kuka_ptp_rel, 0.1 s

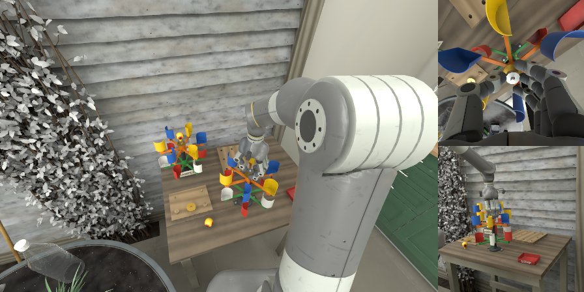R joints 1 12 2 114 -18 63 103, 521 3 241, 0 0 -100, -48 -88 0, 24, tips 0 -21 174, 30 15 175, 0 27 178, -30 16 175. Torso joints 786. Base. Camera 24 154 841, 74 -3 -68, -4 -100 0

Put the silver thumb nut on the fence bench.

PTP_REL {A1 1.06, A2 0.01, A3 1.16, A4 0.01, A5 -0.30, A6 -0.05, A7 -10.56}
GRIP(9.8)
SET_thumb({thumb_x 0.0, thumb_y -1.1, thumb_z 0.4})
